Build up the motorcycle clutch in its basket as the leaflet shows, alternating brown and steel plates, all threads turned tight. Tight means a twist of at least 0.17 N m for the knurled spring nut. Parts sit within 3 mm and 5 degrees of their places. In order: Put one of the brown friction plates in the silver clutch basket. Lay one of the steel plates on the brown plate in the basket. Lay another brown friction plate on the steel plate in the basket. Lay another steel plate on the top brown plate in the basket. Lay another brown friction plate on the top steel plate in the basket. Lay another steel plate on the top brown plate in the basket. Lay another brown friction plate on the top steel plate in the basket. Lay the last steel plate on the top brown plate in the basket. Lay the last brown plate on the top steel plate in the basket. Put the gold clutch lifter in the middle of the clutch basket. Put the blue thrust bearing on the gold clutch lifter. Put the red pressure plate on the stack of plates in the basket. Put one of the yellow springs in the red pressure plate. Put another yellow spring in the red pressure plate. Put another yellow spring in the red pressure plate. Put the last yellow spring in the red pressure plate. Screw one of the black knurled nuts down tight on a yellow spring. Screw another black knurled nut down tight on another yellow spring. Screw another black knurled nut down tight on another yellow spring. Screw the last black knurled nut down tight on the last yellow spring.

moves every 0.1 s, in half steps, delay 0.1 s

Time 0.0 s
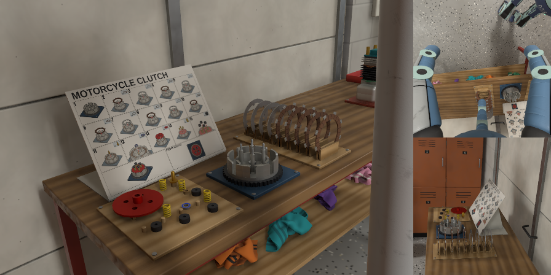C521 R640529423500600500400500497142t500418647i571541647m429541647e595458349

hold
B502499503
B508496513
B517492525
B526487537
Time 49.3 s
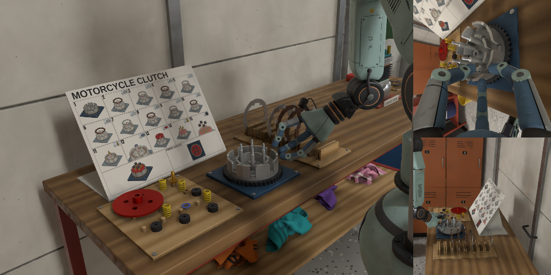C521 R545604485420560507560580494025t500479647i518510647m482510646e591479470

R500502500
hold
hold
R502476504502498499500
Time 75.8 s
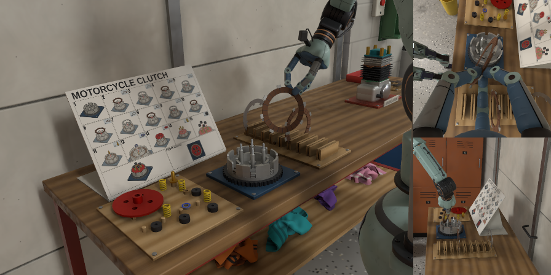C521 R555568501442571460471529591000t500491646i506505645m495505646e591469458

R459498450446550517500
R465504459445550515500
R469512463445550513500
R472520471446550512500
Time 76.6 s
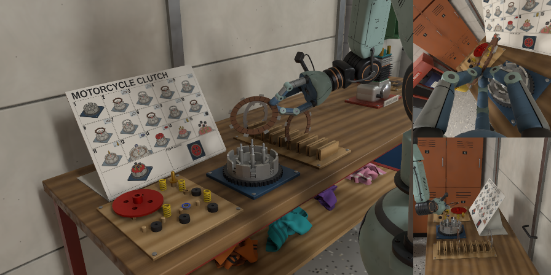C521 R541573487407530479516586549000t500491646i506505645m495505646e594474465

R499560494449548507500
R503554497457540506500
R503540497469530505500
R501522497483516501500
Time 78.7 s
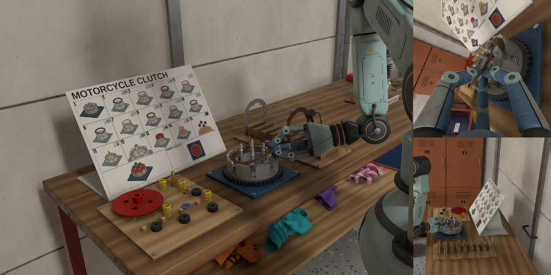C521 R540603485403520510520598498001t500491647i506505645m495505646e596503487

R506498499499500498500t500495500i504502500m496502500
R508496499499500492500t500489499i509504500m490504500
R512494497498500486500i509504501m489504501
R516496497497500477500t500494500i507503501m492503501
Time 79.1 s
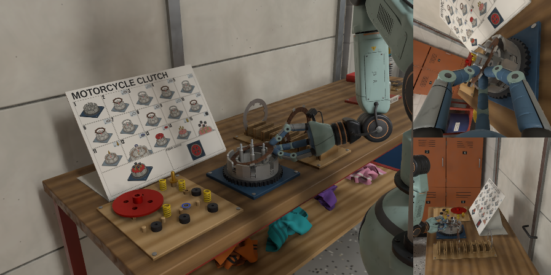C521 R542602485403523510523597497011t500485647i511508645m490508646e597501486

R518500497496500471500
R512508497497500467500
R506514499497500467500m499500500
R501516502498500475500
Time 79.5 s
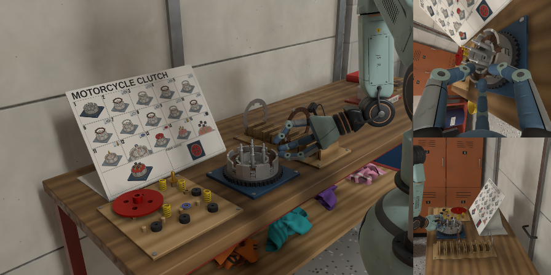C521 R545603485410542509542591495025t500479647i517510646m483511647e596489479

R498514501499500483500i501500500
R498508501
hold
R500500500499500498500
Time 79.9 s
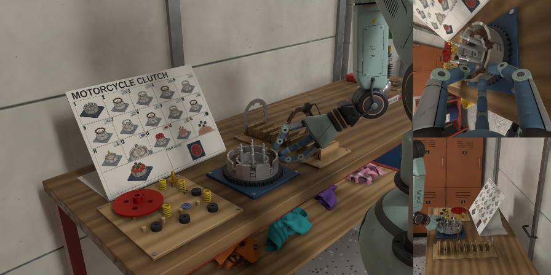C521 R545606485416554509554584494026t500479647i518510646m482511647e593485475

hold
hold
R499474503503494501500
R497448508509484501500
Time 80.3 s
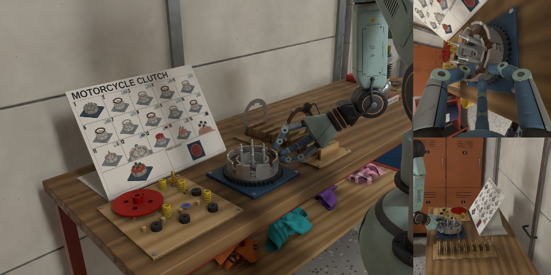C521 R545606485417555509554584494026t500479647i518511646m482511647e593485475

R484442518520464500500
R471448530527444502500
R468454538530436500500
R471460539534436498500
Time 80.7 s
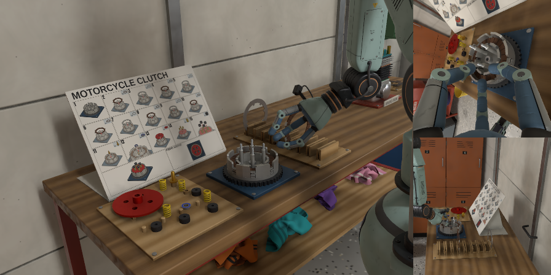C521 R543596487416554498553584513026t500479647i518511646m482511647e591477467

R477468538534436498500
R482474540533436495500
R487482547534436492500
R491488554535436489500
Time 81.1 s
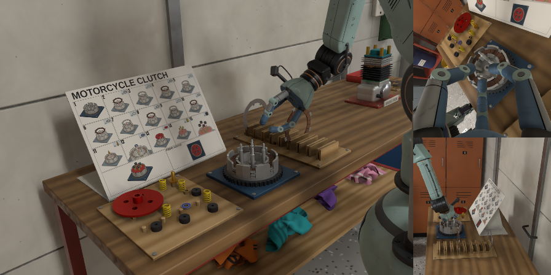C521 R537587496427561469534572561026t500479647i518511646m482511647e586477466

R494494561536438487500
R496498567538440486500
R499502574539442483500
R501504582539442479500
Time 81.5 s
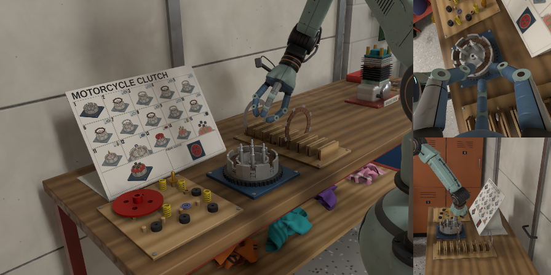C521 R536586509451577458503549587026t500479647i518511646m482511647e580481469

R498504592540444476500
R495504600542448475500
R492500608544450475500
R490496613545450472500
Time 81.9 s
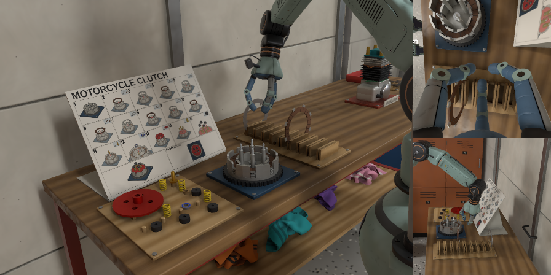C521 R537587526478592467474527593026t500479647i518511646m482511647e572490474

R487488612546454469500
R484484609546460471500
R486494584536470478500
R492510551524482485500
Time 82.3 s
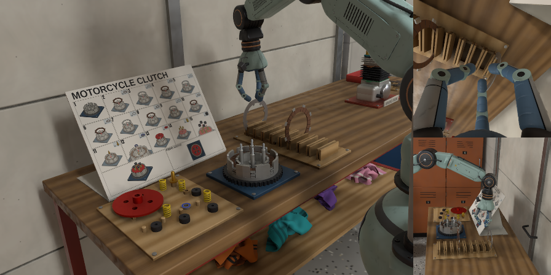C521 R535585555509600500442505581026t500479647i518511646m482511647e564500477

R495512524
R499504507506498498500
hold
hold
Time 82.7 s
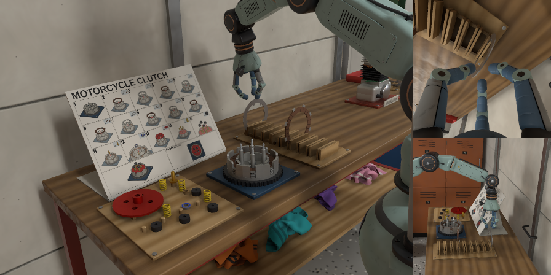C521 R534586562515598512436500577026t500479647i518511646m482511647e561503478

hold
hold
R501512502499500503500t500505500i496498500m504497500
R501524502
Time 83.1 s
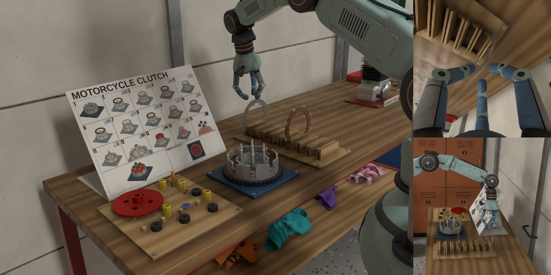C521 R534586562515598512436500577026t500479647i518510646m482511647e561503478

R501526502t500505500i496498500m505497500
R503520501t500505500i496498500m505497500
R502510499t500505500i496498500m505498500
Rt500505500i496498500m505497500
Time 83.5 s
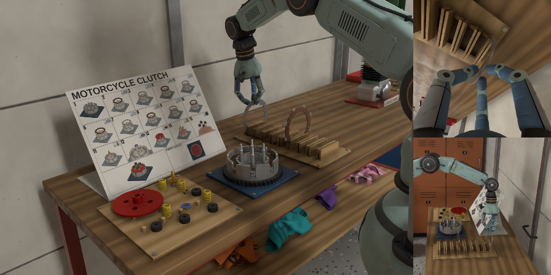C521 R534591562514598512436500577014t500485647i514508646m487507647e561505479

R500500500t500505500i496497500m505497500
Rt500505500i496497500m505497500
Rt500501500i496497500m501499500
Ri495497500
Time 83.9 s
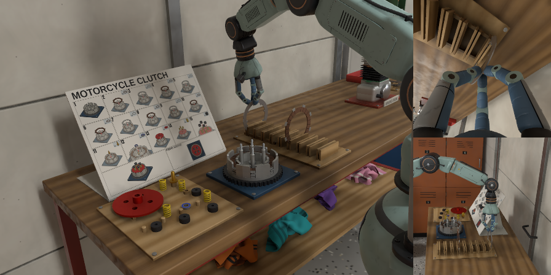C521 R534591562514598512436500577004t500490647i509506647m492505648e561505479

Ri495497500
Rt500505498i497498498m505496497
Rt500511495i490494493m513492493
Rt500516491i484490487m519489487
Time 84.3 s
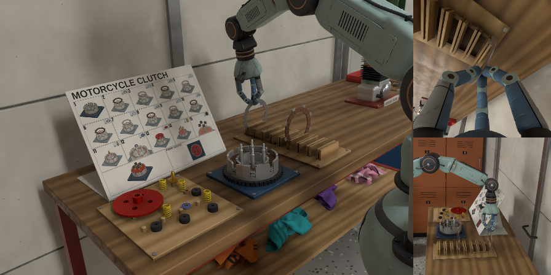C521 R534591562514598512436500577003t500489647i506504648m492505647e561505479

Rt500517490i482489486m519488486
Rt500516491i483489487
Rm518489487
hold
R500494500
R500472500
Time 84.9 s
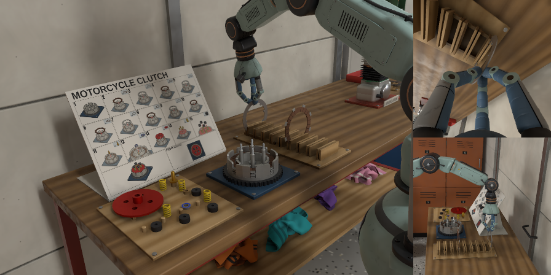C521 R534592562514598512436500577000t500491646i505504646m494504646e561505479

R499444498
R492418491
R480404478498500501500
R472406455491504504500
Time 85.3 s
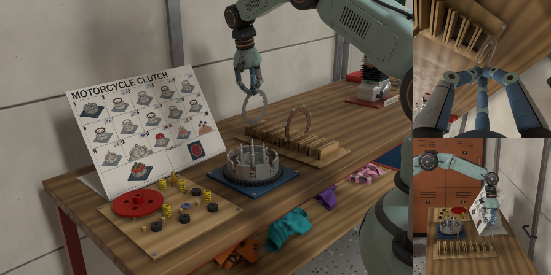C521 R534583562514598512436500577000t500491646i505504646m495504646e562501477

R473420433479510507500
R494464411462520514500
R518504394448528520500
R526520384440536523500
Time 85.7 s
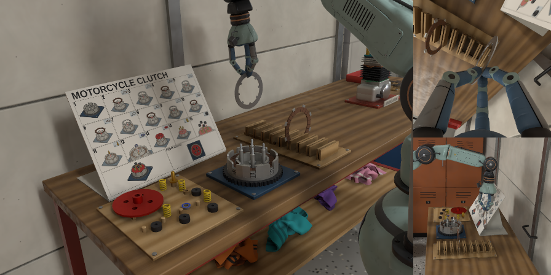C521 R529565547508600497441508581000t500491646i505504646m495504646e563493472

R524516383440540523500
R519508387442542523500
R515502389443544525500
R510500398445548524500
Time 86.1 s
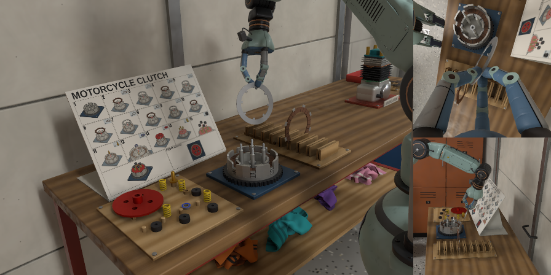C521 R533567521485589457462535586000t500491646i505504646m495504646e571485470

R506498408447550523500
R504498418448552520500
R501502426450554520500
R501508436453556518500
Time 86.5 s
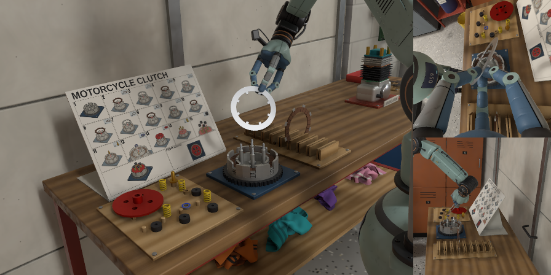C521 R533566500452563439484562577000t500491646i505504646m495504646e580479467

R502514449454558515500
R504524459455560513500
R508532468457560512500
R514540477459560511500
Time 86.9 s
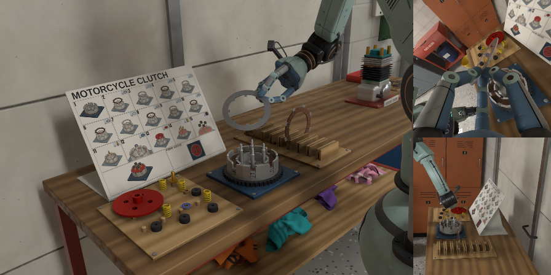C521 R533567490424539447502582557000t500491646i505504646m495504646e586477466

R516548482460560508500
R522556486460560504500
R528560490464560502500
R525554493470550502500
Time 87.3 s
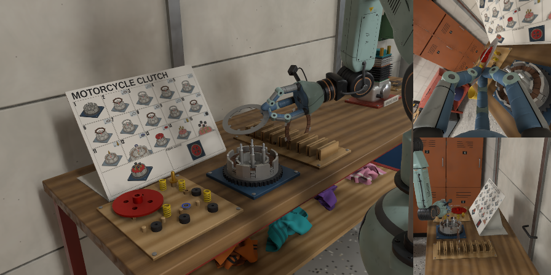C521 R535576486405521479515596525000t500491646i505504646m495504646e593482472

R520540496478536501500
R510522498488520498500
hold
hold
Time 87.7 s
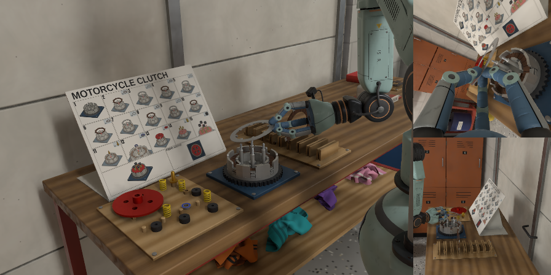C521 R541587486402518508518598499000t500491646i505504646m495504646e596488478

hold
R496522500498500501500
R494546501496502502500
R494558502
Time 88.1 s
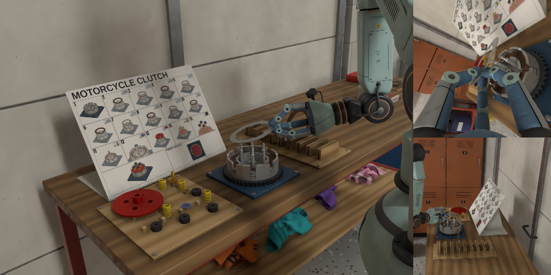C521 R540589485402519509519598498000t500491646i505504646m495504646e596490479

R498558501
R502546499
R502532499
R502516499
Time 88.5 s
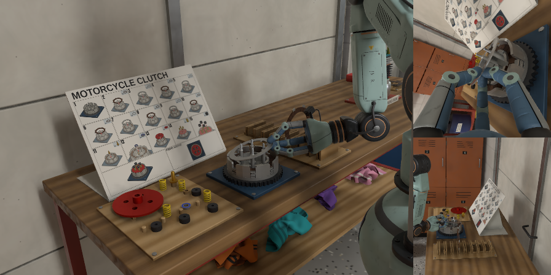C521 R539600486402518509518598497000t500491646i505504646m495504646e595502486

hold
hold
Rt500512494i487492491m514491491
R504498500t500504498i495497497m505497497
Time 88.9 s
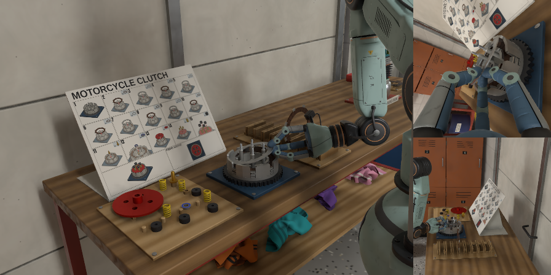C521 R540603485402519509518598497000t500491646i505504646m495504646e596504487

Rt500499500i501500500m499501500
R506498499t500497500i503501500m497502500
R510496498499500494500t500495500i504502500m496502500
R516494497498500486500t500488499i510505500m490505500
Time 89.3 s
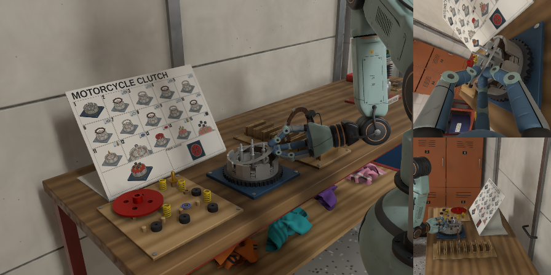C521 R541603485402519509518598497003t500489647i507505647m493506647e596504487

R518496497498500475500t500490499i511505500m490505500
R518498497497500468500t500494499i508504500
R516496497497500468500t500499500
R513494499496500471500m498500500
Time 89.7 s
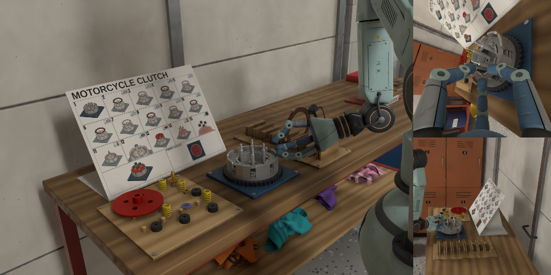C521 R545602485407535509535594495024t500478646i517510646m484510646e597493481

R506494499498500481500
hold
hold
hold
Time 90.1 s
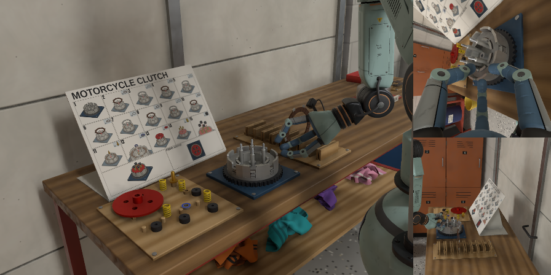C521 R546601485412548509547588494026t500479646i518511646m482510646e596484475

R503472503502494499500
R505444507511488500500
R502432519526472500500
R496434532539456499500
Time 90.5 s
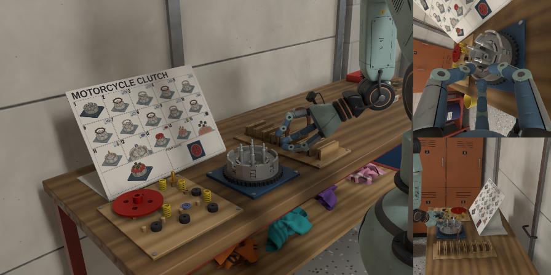C521 R547595486412548507548588499026t500479646i518511646m482510646e596479470

R499438542548448499500
R500444541548446499500
R507450541547446497500
R511458541547446497500
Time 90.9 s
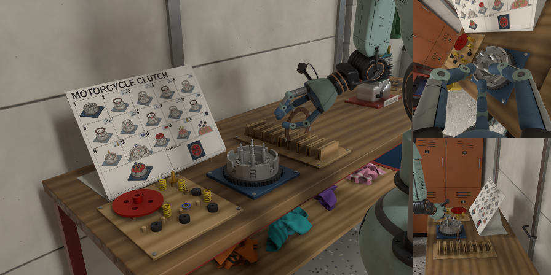C521 R547582493413549490541580544026t500479646i518511646m482510646e595472462

R515468544547446497500
R518476547546446495500
R523486549544446492500
R529494553544444492500
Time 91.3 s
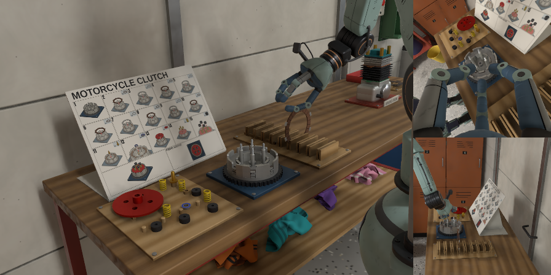C521 R550574502423558475516556581026t500479646i518511646m482510646e594471461

R533504557544446490500
R538512562543446488500
R541516565542446486500
R545520570541446484500
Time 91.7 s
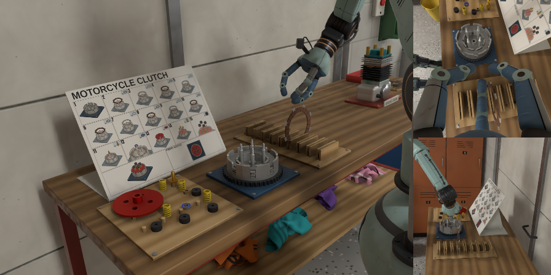C521 R557575513438571468486530594026t500479646i518511646m482510646e594475466

R548522575540444483500
R547524573538448482500
R535528557530462483500
R521530534519476489500
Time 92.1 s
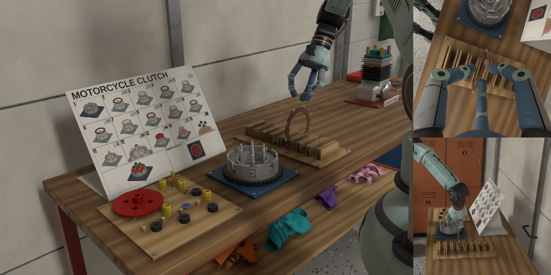C521 R569580530463589472445503583026t500479646i518511646m482510646e593482472

R512520517
R504508505504498498500
hold
hold
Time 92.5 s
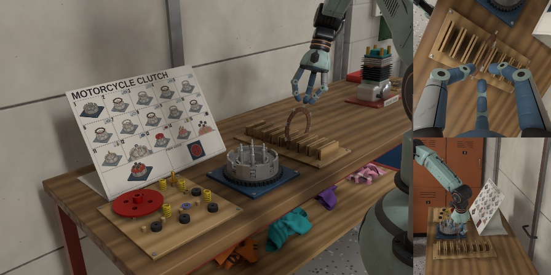C521 R572585535470592476436499577026t500479646i518511646m482510646e592484474

hold
hold
R492514497t500504500i496498500m504498500
R487526495497500499500
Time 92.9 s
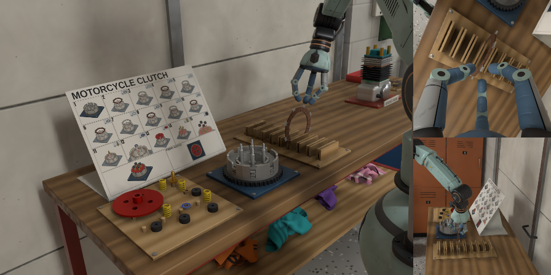C521 R572585535470593477436499577026t500479646i518511646m482510646e592484474

R489528494t500505500m504498500
R493522494t500504500i496498500m504498500
R498514494t500504500i496498500m504498500
Rt500504500i496497500m504498500
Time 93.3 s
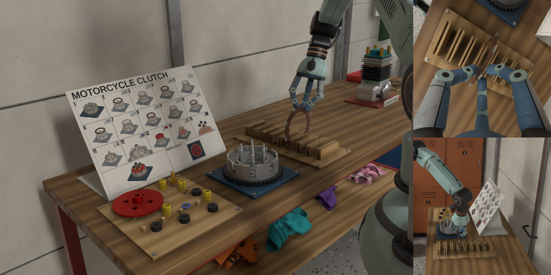C521 R570590534471592475436500577015t500485646i514508646m486508647e591486475

R500500500t500504500i496497500m504497500
Rt500504500i496497500m504497500
Rt500505500i496498500m504497500
Rt500499500i496497500m505497500
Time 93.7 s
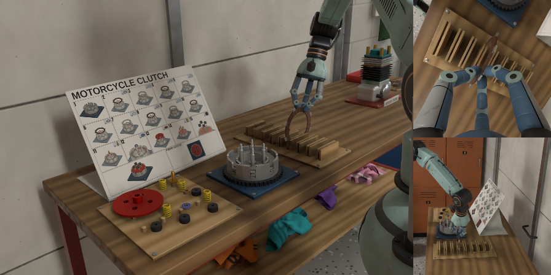C521 R570591534471592475436500577006t500489647i509506647m490506647e591486475

Rt500499500i501500500m505497500
Rt500505498i496497498m504497497
Rt500512495i489494493m511493492
Rt500517492i482490488m516490487
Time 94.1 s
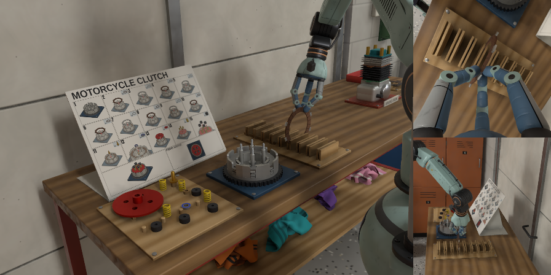C521 R570591534471592475436500577003t500489647i508505647m494504647e591486475

Rt500516491i482489487m518489486
hold
Rm517489487
hold
R500496500
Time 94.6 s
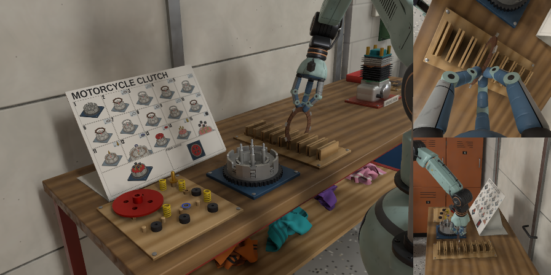C521 R570591534471592475436500577000t500491646i506505646m495504646e591486475

R500472500
R497444497
R482424484
R463418466496502502500
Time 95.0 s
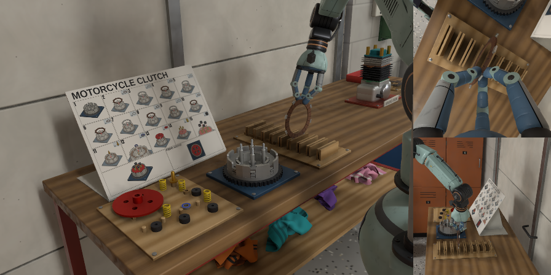C521 R570585534471592475436500577000t500491646i506505646m495504646e591483473

R450432439483514507500
R445452419469530513500
R451468417456540519500
R456478419450546521500
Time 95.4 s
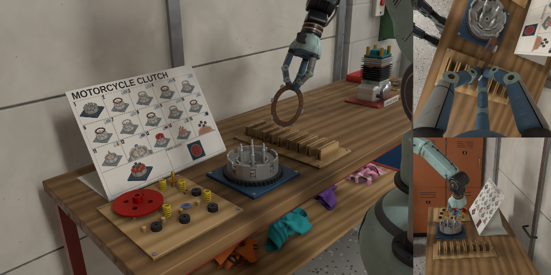C521 R559570521463588469445506583000t500491646i506505646m495504646e589474463

R460482422448548520500
R461482425445550519500
R465486434444550517500
R467492444445550515500
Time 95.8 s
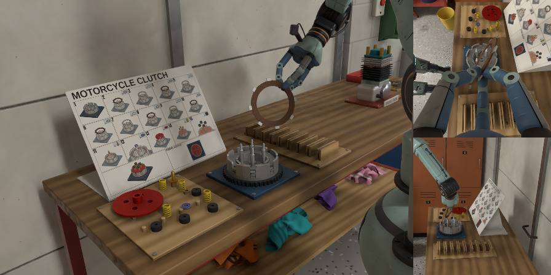C521 R549564502436563457477538590000t500491646i506505646m495504646e591471460

R470502452445550515500
R475510456447550514500
R480522463446550512500
R483534470446550510500
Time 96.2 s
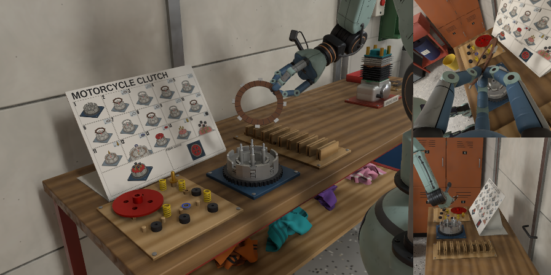C521 R542564492415539465503571571000t500491646i506505646m495504646e593470460

R487546475447550508500
R493554479449548507500
R499566483447550508500
R505572487449548507500
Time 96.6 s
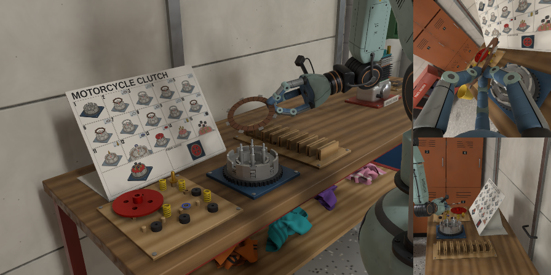C521 R539573487404525484517591538000t500491646i506505646m495504646e594476466

R507564491459540505500
R506550493468530503500
R502526495483516501500
R499508498
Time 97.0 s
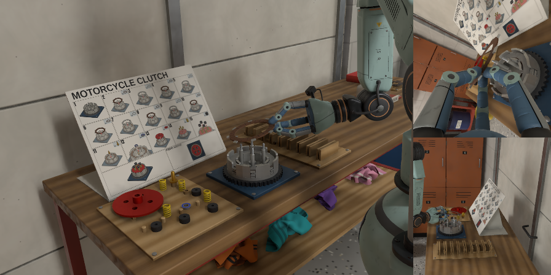C521 R541587486402519508519598499000t500491646i506505646m495505646e596487477

hold
hold
R498522501500502500500
R497544499
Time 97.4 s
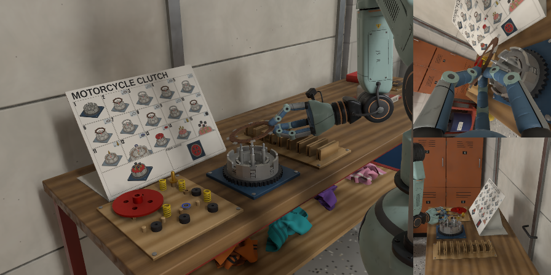C521 R540588486402519509519598498000t500491646i506505646m495504646e596488478

R497556499500502500500
R498554501
R500546500
R502532499
